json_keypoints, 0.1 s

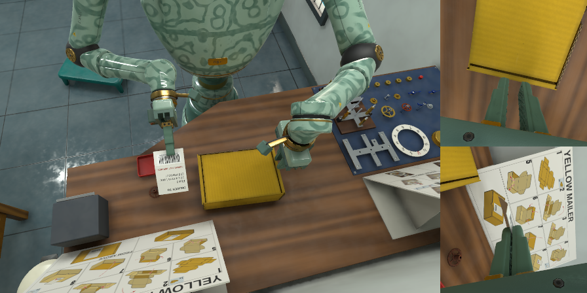R 429 -155 175, 95 4 -31, 31 2 95, 0. L 475 133 139, 2 -5 -100, -100 -2 -2, 14. Base. Camera 709 -75 757, -43 7 -90, 12 99 2
{"right": {"points": [314.8, -159.1, 211.9, 425.7, -154.7, 165.1, 432.0, -154.4, 184.4]}, "left": {"points": [472.1, 138.9, 258.8, 457.7, 132.2, 138.7, 491.9, 133.1, 139.4]}, "base": [0.0, 0.0, 0.000]}

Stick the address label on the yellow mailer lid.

{"right": {"points": [317.3, -101.3, 207.5, 428.2, -97.9, 160.8, 434.4, -97.7, 179.8]}, "left": {"points": [472.3, 138.9, 258.8, 457.8, 132.1, 138.6, 492.1, 132.9, 139.3]}}
